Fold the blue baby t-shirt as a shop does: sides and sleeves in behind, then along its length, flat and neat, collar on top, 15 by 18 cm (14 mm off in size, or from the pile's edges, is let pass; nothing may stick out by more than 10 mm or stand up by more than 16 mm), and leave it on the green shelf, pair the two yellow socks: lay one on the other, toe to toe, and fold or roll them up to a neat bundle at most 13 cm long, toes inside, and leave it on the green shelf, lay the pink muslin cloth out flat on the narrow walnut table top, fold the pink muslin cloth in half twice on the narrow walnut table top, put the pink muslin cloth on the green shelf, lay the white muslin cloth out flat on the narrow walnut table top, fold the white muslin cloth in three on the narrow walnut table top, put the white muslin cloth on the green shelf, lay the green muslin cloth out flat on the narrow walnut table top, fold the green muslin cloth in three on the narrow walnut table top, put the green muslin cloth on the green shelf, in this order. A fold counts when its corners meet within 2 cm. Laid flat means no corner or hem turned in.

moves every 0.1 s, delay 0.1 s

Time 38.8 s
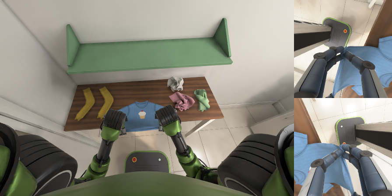C558 R526662300502597476495476403000t500492645i512506647m488503647e565649237 L467661295502597476477523595000t500508645i512494647m488495647e439647225

R500472499e500472500 L500472499e500472499
R500472499e500472500 L500472499e500472500
R500473499e500472500 L500473499e500472499
R500473499e500472500 L499473499e500472499
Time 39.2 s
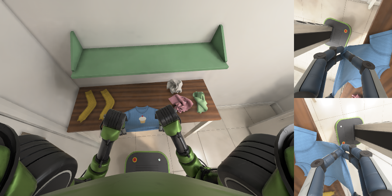C559 R527665295502597476494476403000t500492645i512506647m488503647e566653232 L468665291502597476478523595000t500508645i512494647m488495647e439651220

R501473499e500472499 L499473499e500472499
R501472499e500472500 L500472499e501472500
R501472500e500472500 L500472499e501472500
R500472500e500472500 L500472500e500472500
